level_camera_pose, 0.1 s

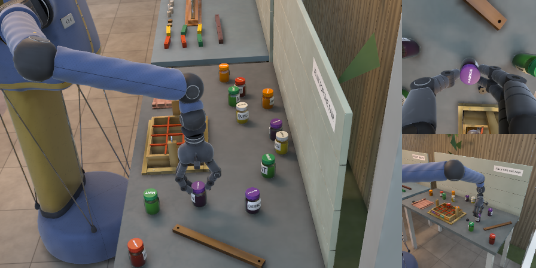R -78 1102 1277, 0 100 0, -100 0 0, 36, tips 0 -30 176, 15 29 177, -15 29 178. Base. Camera 1185, -4 58 82, 100 6 0
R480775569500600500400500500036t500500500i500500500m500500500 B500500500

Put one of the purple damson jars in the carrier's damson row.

R481773570500600500400500500021t500508498i500495499m500492498
